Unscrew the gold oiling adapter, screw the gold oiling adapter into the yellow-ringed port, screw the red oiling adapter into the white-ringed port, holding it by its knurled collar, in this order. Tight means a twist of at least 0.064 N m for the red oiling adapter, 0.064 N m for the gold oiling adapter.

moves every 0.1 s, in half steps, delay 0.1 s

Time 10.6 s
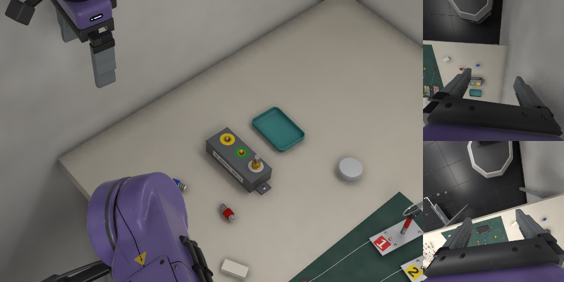C553 R488689330500600500445500584094e509621250 L462683425500600500445500584094e423607354

hold
R500504500 L500504500
R500518500e500518500 L500518500e500518500
R500536500e500536500 L500536500e500536500
R500552500e500550500 L500552500e500550500
R500558500e502554501 L500558500e502552501
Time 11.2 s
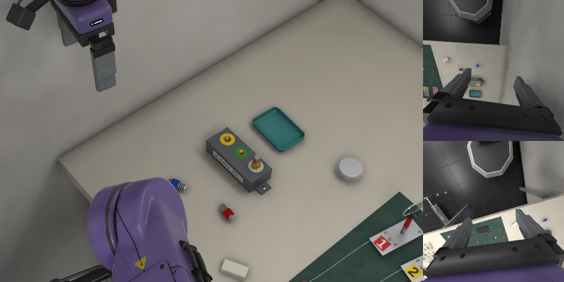C553 R488692330500600500445500584094e510624250 L462686425500600500445500584094e423610354

R500556500e502552501 L500558500e502550501
R500552500e502550499 L500552500e500548500
R500548500e500548500 L500548500e500548500
R499546498e500548500 L500544500e499548498
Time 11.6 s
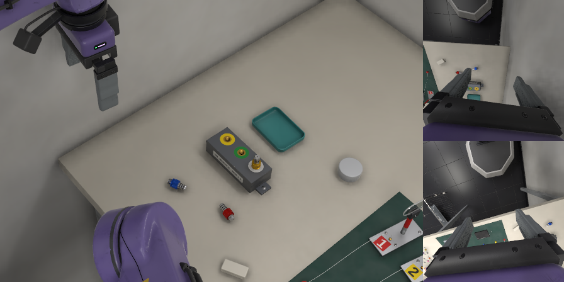C553 R488703330500600500445500584094e510633250 L462696425500600500445500584094e424619354

R499536498e497544497 L500536500e497546497
R500520500e495528497 Le497532497
Re498512499
hold
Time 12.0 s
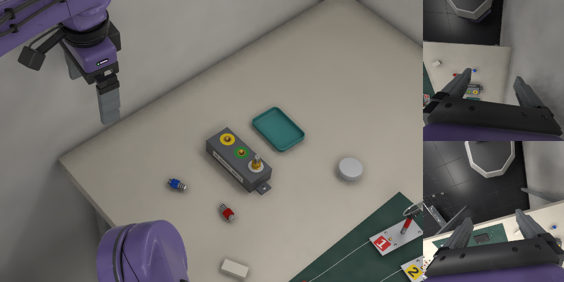C553 R488710330500600500445500584094e510641250 L462703425500600500445500584094e423627354

hold
hold
hold
L515506500500520500497
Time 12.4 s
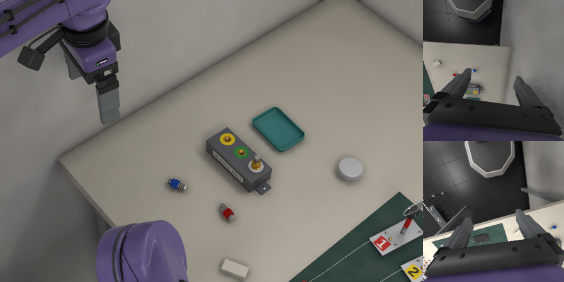C553 R488710330500600500445500584094e510641250 L462703425500600500445500584094e423627354

L529512500500542500490
L552522501500572500500
L567528503500592500493
L577532502500606500500e517518547
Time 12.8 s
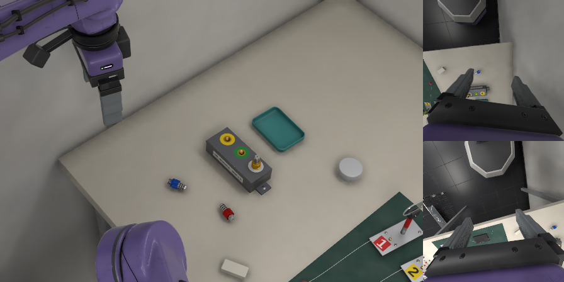C553 R488710330500600500445500584094e510641250 L466705425500600500466500594084e424628357

R500500500 L580532504500610500493e519522549
L579532502500610500500e522526550
L579532502499610498493e522530552
L579532502499610498500
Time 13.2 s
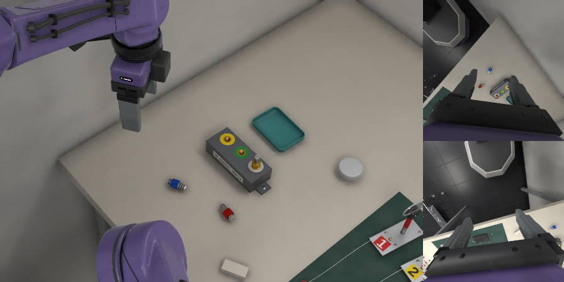C553 R488710330500600500445500584094e510641250 L481711426499600500533501594070e427632366

L580532504501610498493
L580532504501610498500
L580534504501610498494
L579534502499610498500
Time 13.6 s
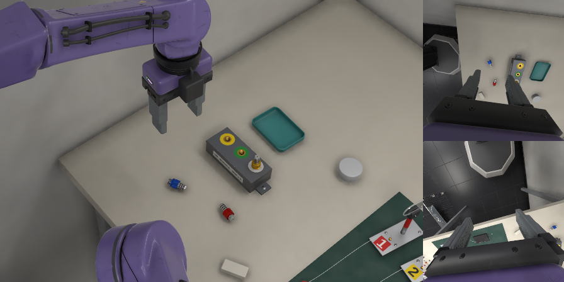C553 R488710330500600500445500584094e509641250 L495717426499600500586501551056e432639376

L579534502500610500493
L580534504500610500500e548580531
L580536504501608498492
L575536503501602498500
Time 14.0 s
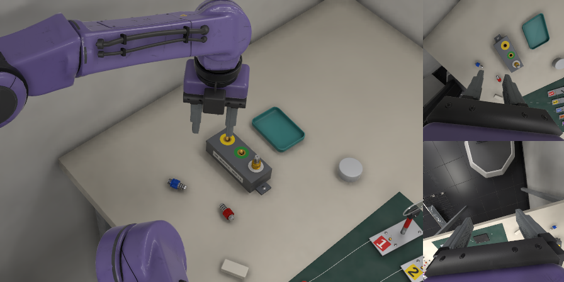C553 R488710330500600500445500584094e510641250 L510723426499600500599501483043e440652384

L568536500501594498500
L559538503503584497495
L552542503506572492500
L542544501508556490500
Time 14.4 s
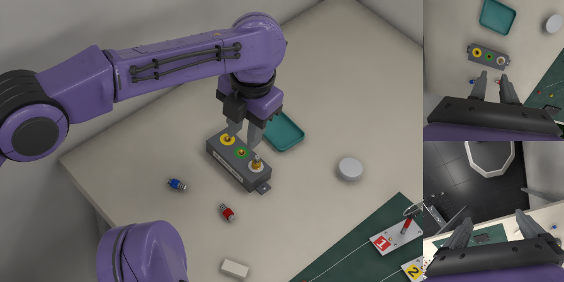C553 R488710330500600500445500584094e510641250 L522729426500600500571500429030e449670386

L527540499506534492500
L512534499
L504524501
L501514502500500500497
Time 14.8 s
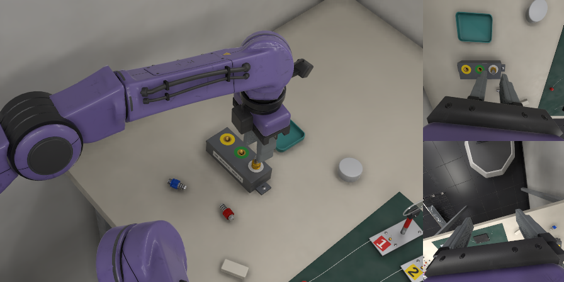C553 R488710330500600500445500584094e510641250 L528737426505600503550500413030e451677386

L500506500500500500497
hold
hold
L500500500
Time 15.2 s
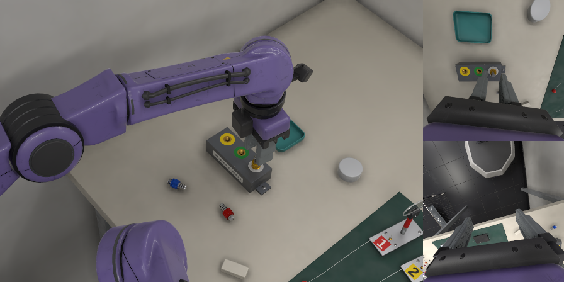C553 R488710330500600500445500584094e510641250 L528738427505600503550500413027e451678386

hold
hold
hold
L500512500500508500500
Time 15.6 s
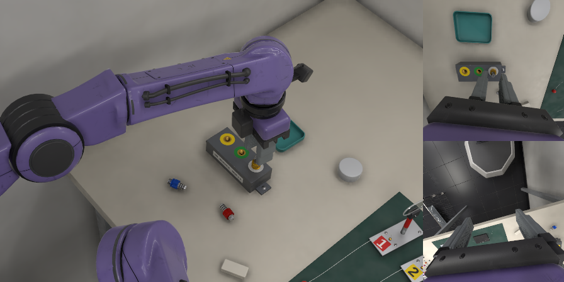C553 R488710330500600500445500584094e510641250 L528739427505600503550500413027e451678386

L500526500500518500500
L498536501501522502500
L500538500501522502497
L500532500500514500497
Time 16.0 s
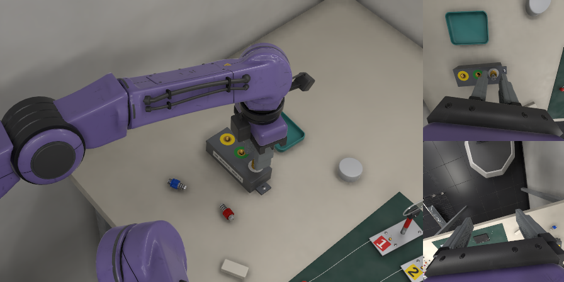C553 R488710330500600500445500584094e510641250 L528743427504600503540501409027e451680386

L500522500
L500512500
L500506500
hold
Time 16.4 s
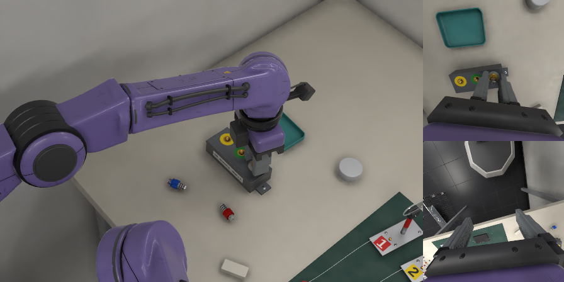C553 R488710330500600500445500584094e510641250 L528747427505600502536501407024e452682387

hold
L500500500500500500485
hold
hold
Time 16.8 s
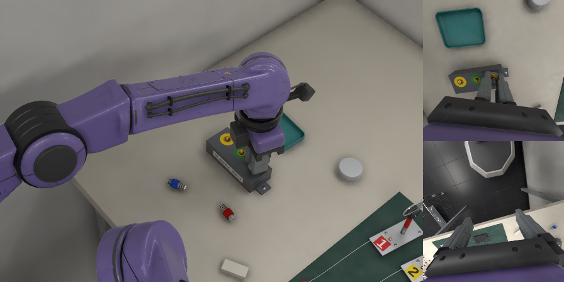C553 R488710330500600500445500584094e510641250 L528747427505600502536501407015e452682387

hold
L500500500500476500500
L500500500498432499500
L500500500495392497500
L500500500493374498500
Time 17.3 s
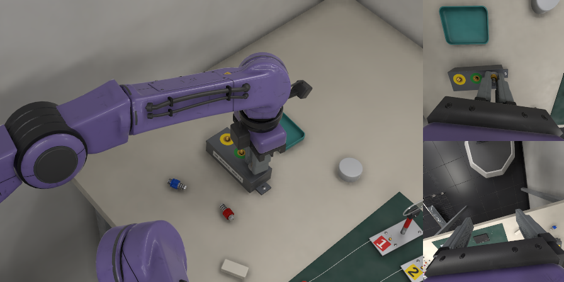C553 R488710330500600500445500584094e510641250 L528747427505600503550500414015e452683386

L500500500493370498500
L500500500493370496500
L500500500495370495500
L500500500495370495500
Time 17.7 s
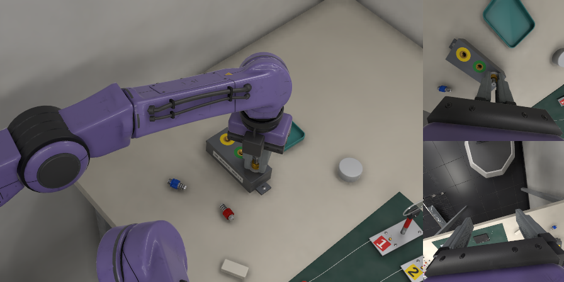C553 R488710330500600500445500584094e510641250 L528747427504600503597497477015e452684386

L500500500495368495500
L500500500495368495500
L500500500495370495500
L500500500495370495500
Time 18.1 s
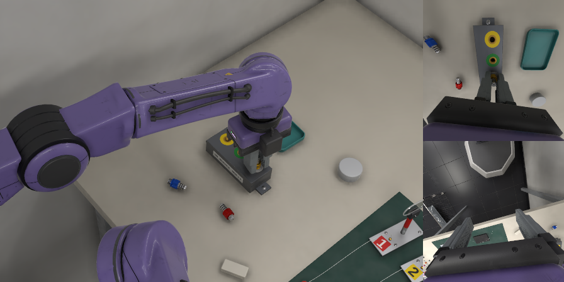C553 R488710330500600500445500584094e510641250 L528747427504600503582495557015e453682385

L500500500495370495500
L500500500495370495500
L500500500495370495500
L500500500493370496500
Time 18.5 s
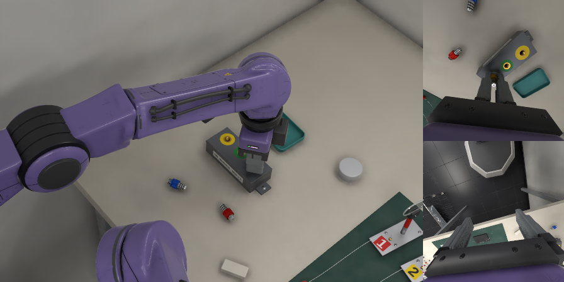C553 R488710330500600500445500584094e510641250 L528747427505600503514497599015e453682384

L500500500493370498500
L500500500493370498500
L500500500495370497500
L500500500495370495500
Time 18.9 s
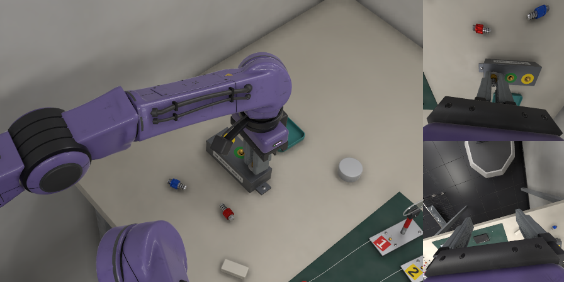C553 R488710330500600500445500584094e510641250 L528747427504600503436501577015e453683384

L500500500495370495500
L500500500492370494500
L500500500492370494500
L500500500494368493500
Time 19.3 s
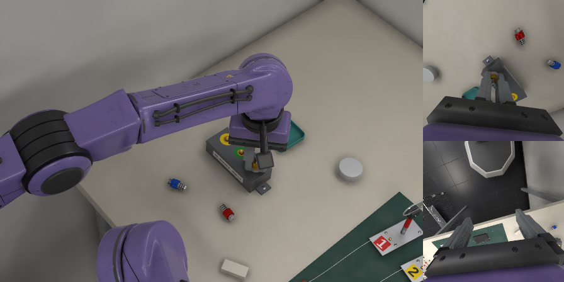C553 R488710330500600500445500584094e510641250 L528747427504600503400504505015e454682383

L500500500495368495500
L500498500495370495500
L500498500495396497500
L500500500498438499500
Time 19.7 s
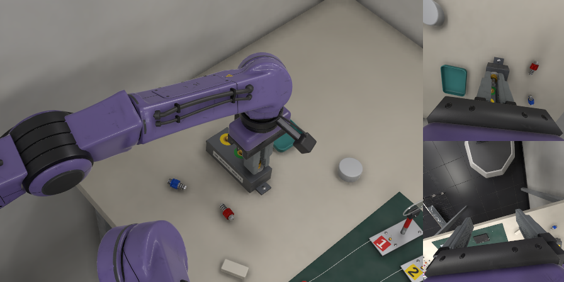C553 R488710330500600500445500584094e510641250 L528747427504600503429505430015e454682383

hold
hold
hold
L500500500500502500510
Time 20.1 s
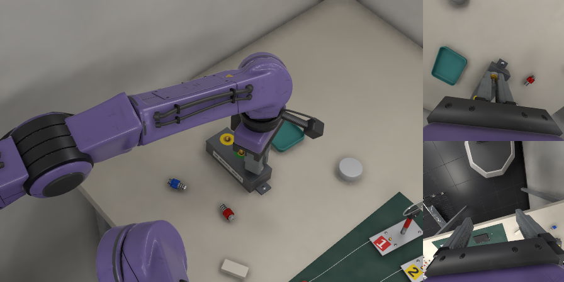C553 R488710330500600500445500584094e510641250 L528747427504600502451504413015e454683383

L500500500500500500507
L500498500502508499500
L500498500502546499500
L500498500504592501500
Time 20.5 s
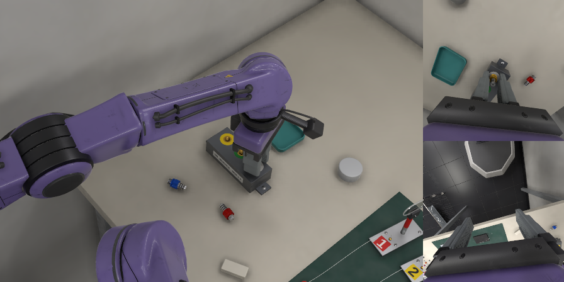C553 R488710330500600500445500584094e510641250 L528747427504600502450504414022e454683383

L500500500505620503500
L500500500507630502500
L500500500505630505500
L500500500505632505500
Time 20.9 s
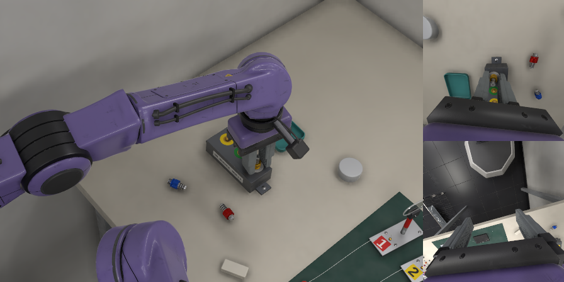C553 R488710330500600500445500584094e510641250 L528747427505600503408505462022e454682383

L498500501505632505500
L500500500505632503500
L500498500507630502500e501490496
L500500500507630502500
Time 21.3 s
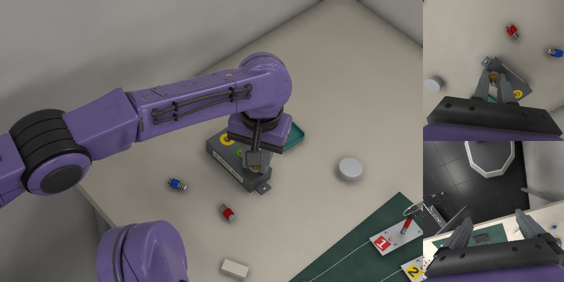C553 R488710330500600500445500584094e510641250 L528747427504600502410503544022e453683384

L500500500507630502500
L500500500505632505500
L498500501505632505500
L498500501507632504500
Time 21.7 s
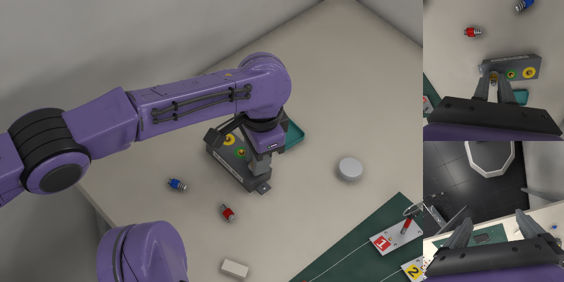C553 R488710330500600500445500584094e509642250 L528747427505600502472499596022e453683384

L500498500507630502500
L499498498507630502500
L500500500505632503500
L500500500505632505500
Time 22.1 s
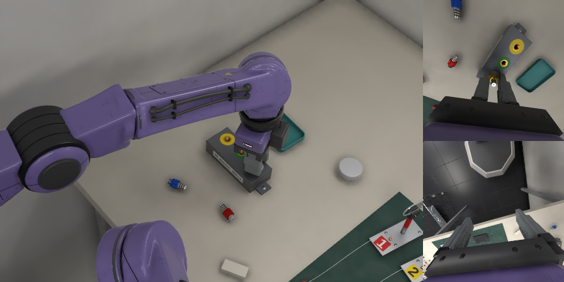C553 R488710330500600500445500584094e509642250 L528747427505600503552495585022e453682385

L500500500507632504500
L500500500507630502500
L500498500507630502500
L500500500505630503500
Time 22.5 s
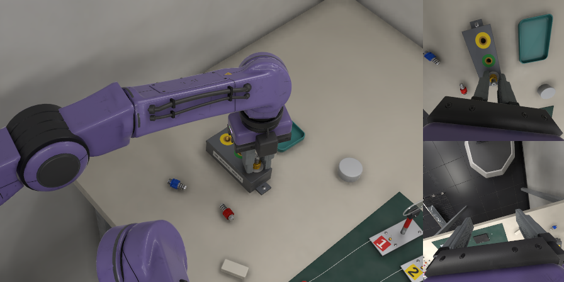C553 R488710330500600500445500584094e509642250 L528747427504600503598495518022e452682385

L500500500507632504500
L500502500507632504500
L500500500507632502500
L500498500505624503500
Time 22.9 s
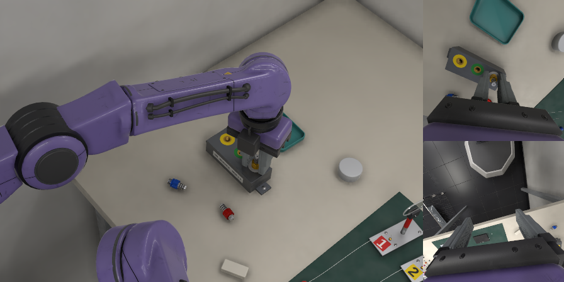C553 R488710330500600500445500584094e509642250 L528747427504600503579498439022e452682386

L500498500502584501500
L500500500502540501500
L500500500500510500500
L500500500
